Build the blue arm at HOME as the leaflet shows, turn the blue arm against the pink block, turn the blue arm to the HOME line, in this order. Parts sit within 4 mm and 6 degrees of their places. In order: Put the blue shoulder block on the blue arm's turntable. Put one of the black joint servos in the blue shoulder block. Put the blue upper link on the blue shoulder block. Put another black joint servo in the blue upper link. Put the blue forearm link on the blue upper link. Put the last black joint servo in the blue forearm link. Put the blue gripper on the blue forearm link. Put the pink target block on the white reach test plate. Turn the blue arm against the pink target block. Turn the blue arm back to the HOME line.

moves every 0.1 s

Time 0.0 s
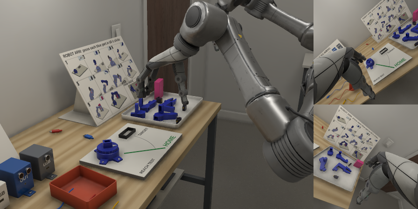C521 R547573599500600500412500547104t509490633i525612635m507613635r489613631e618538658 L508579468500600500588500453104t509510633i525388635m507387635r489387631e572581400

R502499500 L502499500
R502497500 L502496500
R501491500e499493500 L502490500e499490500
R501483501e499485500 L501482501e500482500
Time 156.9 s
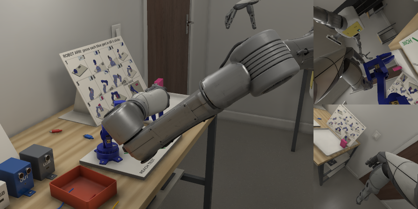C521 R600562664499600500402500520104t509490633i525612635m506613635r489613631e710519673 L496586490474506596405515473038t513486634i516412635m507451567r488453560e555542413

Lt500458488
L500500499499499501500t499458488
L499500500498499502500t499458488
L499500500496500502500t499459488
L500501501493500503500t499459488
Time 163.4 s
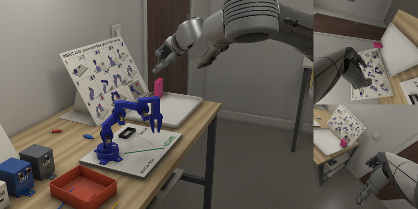C521 R600562664500600500402500520104t509490633i525612635m506613635r489613631e710519673 L502579541433572519484511402024t514477634i516421635m507453580r489457571e548520426

L502498537500483490500
L502498537499483491500
L502498537499483491500
L501497536500483491500
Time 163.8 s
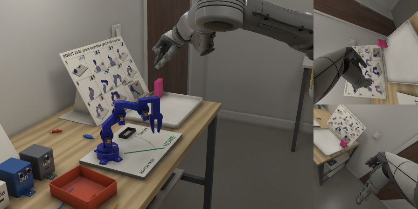C521 R600562664500600500402500520104t509490633i525612635m506613635r489613631e710519672 L502580555442581503510511401024t514477634i516421635m507453580r489457571e536517446

L501498536500483490500e484488554
L501498536500483490500
L501498536500483491500
L500498536500483491500
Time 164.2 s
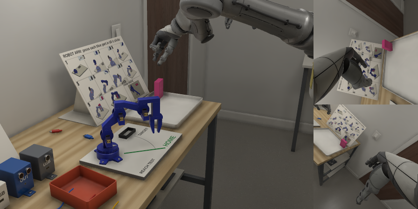C521 R600562664500600500402500520104t509490633i525612635m506613635r489613631e710519672 L502579572457590489539507408024t514477634i516421635m507453580r489457571e531512467

L500499536500483491500
L501500535501483491500
L501503535503482491500e499501548
L501506534506482492500e500505544
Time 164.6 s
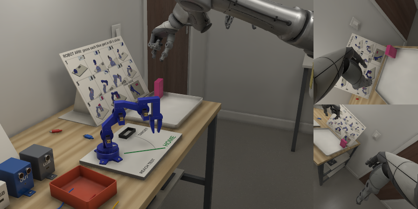C521 R600562664500600500402500520104t509490633i525612635m506613635r489613631e710519672 L503580585471594482558502419024t514477634i516421635m507453580r489457571e530511488

L500508533507483494500
L500510532508483495500
L500511532508483495500
L501512532508483495500
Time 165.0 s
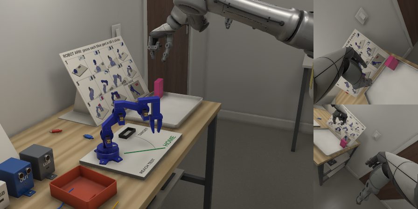C521 R600562664500600500402500520104t509490633i525612635m506613635r489613631e710519672 L503585601487598486579502439024t514477634i516421635m507453580r489457571e530516503

L501511532508483495500
L501511531508483496500
L501508524506487497500e506513528
L501504512504493499500e504506515
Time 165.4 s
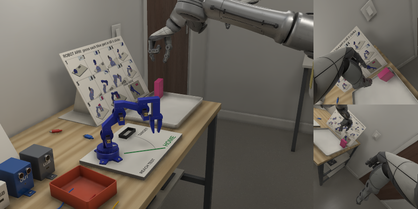C521 R600562664500600500402500520104t509490633i525612635m506613635r489613631e710519672 L503589614496600494591501459024t514477634i516421635m507453580r489457571e531522517

Le502501505
hold
hold
L500511510503494498500
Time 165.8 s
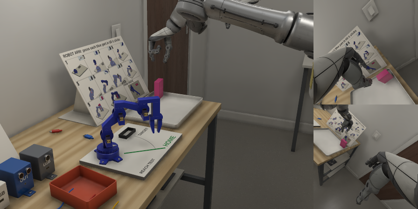C521 R600562664499600500402499520104t509490633i525612635m506613635r489613631e710519672 L503590615496600496592502461024t514477634i516421635m507453580r489457571e532522518

L500524521505489496500
L501532517504491497500
L501530506
L501519498
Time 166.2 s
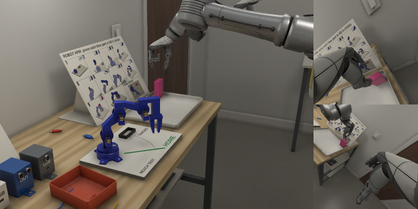C521 R600562665500600500402500520104t509490633i525612635m506613635r489613631e710519672 L503601622500600500596500472024t514477634i516421635m507453580r489457571e533531525

L500506497
hold
hold
hold
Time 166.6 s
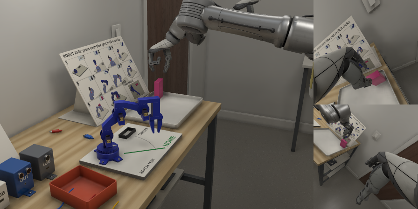C521 R600562664499600500402499520104t509490633i525612635m506613635r489613631e710519672 L503603621500600500596500472024t514477634i516421635m507453580r489457571e533532525

hold
L500499497
L500499496
hold
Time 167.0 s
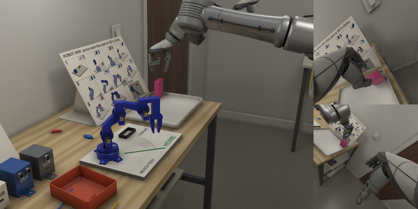C521 R600562664499600500402500520104t509490633i525612635m506613635r489613631e710519672 L503603621500600500596500472024t514477634i516421635m507453580r489457571e532532525

hold
hold
L501510498500501500500
L500521498500502500500e500512504
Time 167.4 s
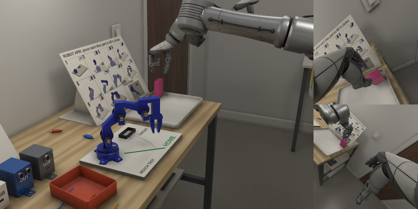C521 R600562664499600500402499520104t509490633i525612635m506613635r489613631e710519672 L503606621500600500596500471024t514477634i516421635m507453580r489457571e532533524

L499530498500502500500e500517505
L499531498500502500500
L501524498
L501514498
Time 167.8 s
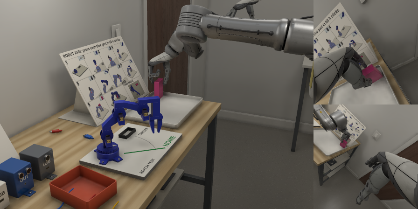C521 R600562664500600500402500520104t509490633i525612635m506613635r489613631e710519672 L503617621500600500595500469024t514477634i516421635m507453580r489457571e532540525

L501505498
hold
hold
L500499499t501497500i500501500
Lt501494500i500504500
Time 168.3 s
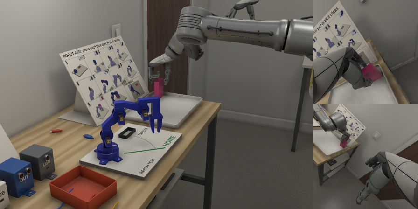C521 R600562664499600500402499520104t509490633i525612635m506613635r489613631e710519672 L503618620500600500595500469023t514477634i516421635m507453580r489457571e532541525

hold
Lt501496500i500504500
Lt501496500i500504500
Li500504500
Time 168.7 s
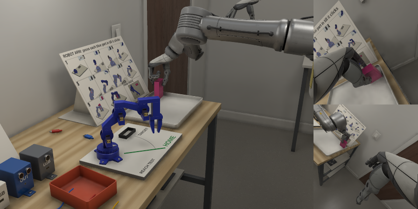C521 R600562664499600500402499520104t509490633i525612635m506613635r489613631e710519672 L503618621500600500595500469015t515471634i517426635m507453580r489457571e532541526

Lt501497500i500504500
Lt501497500i500504500
Lt501497500i500504500
Lt501496500i500504500
Lt501493498i501507498m500500499r500500499
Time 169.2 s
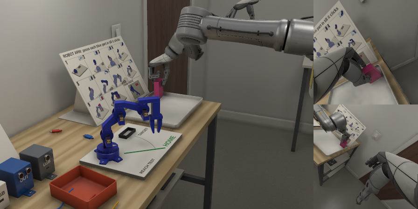C521 R600562664499600500402499520104t509490633i525612635m506613635r489613631e710519672 L503618621500600500595500469010t516468634i517430636m507453580r489457571e532541526

Lt502478492i503522492m500500497r500500497
Lt504464484i506534484m500500496
Lt504461481i507537481r500500497
Lt505462482i508538481m500500497r500500497
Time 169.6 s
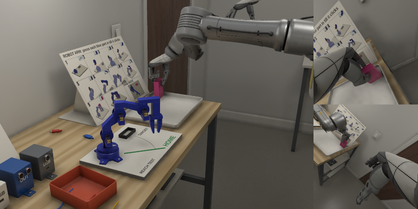C521 R600562664499600500402500520104t509490633i525612635m506613635r489613631e710519672 L503618621500600500595500469006t516465633i517432635m507453577r489457568e532541526

Lt504462482i507538480m500500497r500500497
Lt504463482m500500497r500500497
Lt504462482m500500497r500499497
Lt504462482m500500497r500499497
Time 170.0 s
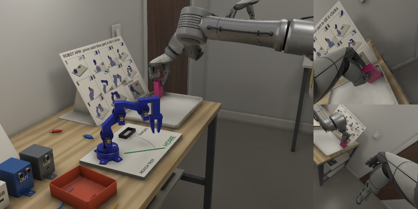C521 R600562664499600500402500520104t509490633i525612635m506613635r489613631e710519672 L503618621500600500595500469006t516465633i517432635m507453573r489456565e532541526

Lt504463482m500500497r500499497
Lt504462482m500500497
Lt504462482m500500497r500499498
L500497498t504462482m500499497
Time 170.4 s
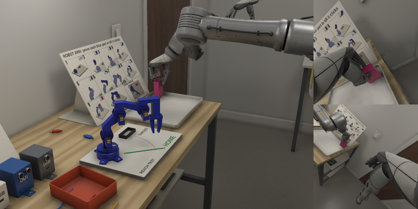C521 R600562664499600500402500520104t509490633i525612635m506613635r489613631e710519672 L503618621500600500595500469006t516465634i517432635m507453570r489455562e532541526

L500491498t504463482r500499499
L501484499t504463482r500498499
L501474499t504463482
L501468499t504463482e502481500
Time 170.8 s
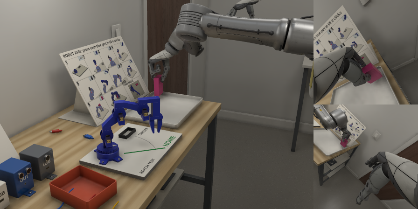C521 R600562664499600500402500520104t509490633i525612635m506613635r489613631e710519672 L503612621500600500595500469007t516465633i517432635m507452568r489453560e532538525

L501470498t504463482e502482499
L501477498t504463482e502488501
L500488498t504463482e502494503
L500495499t504463482e502498504
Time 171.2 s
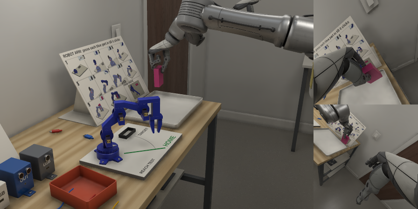C521 R600562664499600500402499520104t509490633i525612635m506613635r489613631e710519672 L503603620500600500595500469007t516465633i517432635m507452568r489453560e532531524

Lt504463482
Lt504463482
L500499497t504463482i507539480
L497499486500501499500t504463482
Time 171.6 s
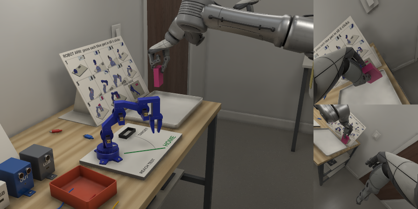C521 R600562664499600500402499520104t509490633i525612635m506613635r489613631e710519672 L502603620500600500595500468007t516465633i517431635m507452568r489453560e532531524

L493499474t504463482
L489498460500501499500t504463482
L487498451500501499500t504463482e487495457
L485498446500501499500t504463482e489492454
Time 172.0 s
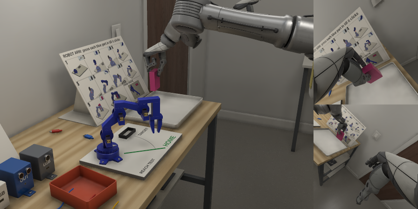C521 R600562664499600500402499520104t509490633i525612635m506613635r489613631e710519672 L498603603501600500594499467007t516465633i517431635m507452568r489453560e527530509

L485499446499501498500t504463482
L486499447499502498500t504463482
L485499447499502498500t504463482
L485499447t504463483e499496454
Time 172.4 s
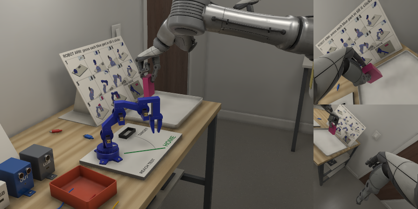C521 R600562664499600500402499520104t509490633i525612635m506613635r489613631e710519672 L492603581503600499594497465007t516465633i517431635m507452568r489453560e525528488

L485499446499501498500t504463483e502494454
L486499447t504463482e504496456
L485499447499501498500t504463482e506497456
L485498447t504463482e508498457
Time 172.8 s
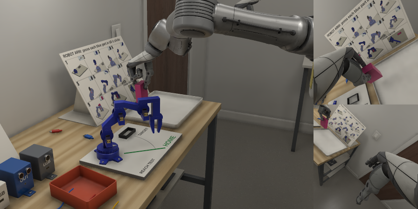C521 R600562664499600500402499520104t509490633i525612635m506613635r489613631e710519672 L486603559505600498593495463007t516465633i517432635m507452568r489453560e527526468

L485498447499502499500t504463482e510497459
L486499447499502499500t504463482e512497460
L486499447500501498500t504463482e513497464
L485499447500501498500t504463482e515497464
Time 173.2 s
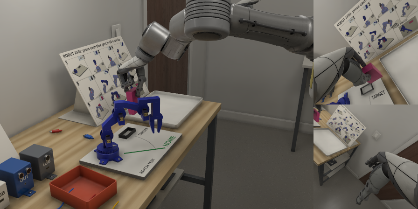C521 R600562664499600500402499520104t509490633i525612635m506613635r489613631e710519672 L480602537506600498592493461007t516465633i517431635m507452568r489453560e532524450

L485500449t504463482e515498468
L487506457499501499500t504463482
L490514467t504463482
L493518483t504463482
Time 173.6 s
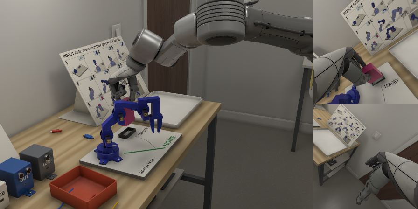C521 R600562664499600500402499520104t509490633i525612635m506613635r489613631e710519672 L475605522508600497591492460007t516465633i517431635m507452568r489453560e537525439

L497517494t504463482
L500510500t504463482
Lt503463482
Lt503463482
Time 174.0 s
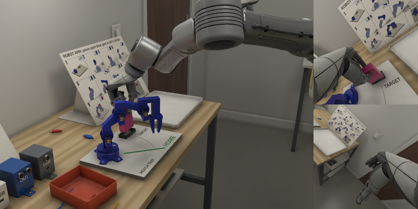C521 R600562664500600500402500520104t509490633i525612635m506613635r489613631e710519672 L474610521508600497591491460007t516465633i517432635m507452568r489453560e537527439

Lt503463482
Lt503463482
Lt503463482
Lt503463482
L501499500t503463482
Lt503463482
Lt503463482
Lt503463482
Lt503463482
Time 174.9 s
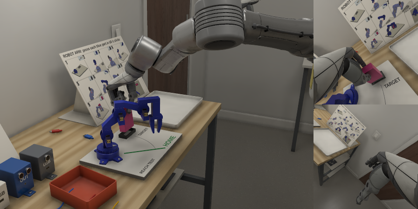C521 R600562664500600500402500520104t509490633i525612635m506613635r489613631e710519672 L474610521508600497591492460007t516465633i517432635m507452568r489453560e537527439

L500500502496501499500t503463482
L498503506490502496500t503463482
L498504508489503495500t503463482
L500504505493502497500t503463482
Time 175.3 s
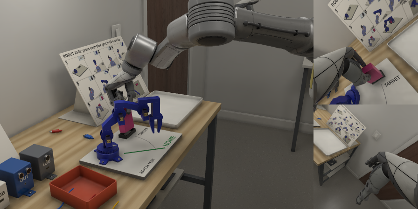C521 R600562664500600500402500520104t509490633i525612635m506613635r489613631e710519672 L474612522512598486590483459007t516465633i517431635m507452568r489453560e534526446

L501502501t503463482
L501501499t503463482i507539479
L500500501t503463482
L499500504t503463482
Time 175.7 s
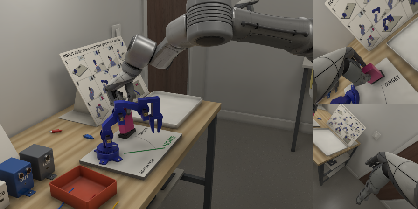C521 R600562664499600500402499520104t509490633i525612635m506613635r489613631e710519672 L473613523513598484589482459007t516465633i517432635m507452568r489453560e533526448

L499500505t503463483
L499500505t503463483
L501499502502500502500t503463483
L503500497506500505500t503463482e504502489
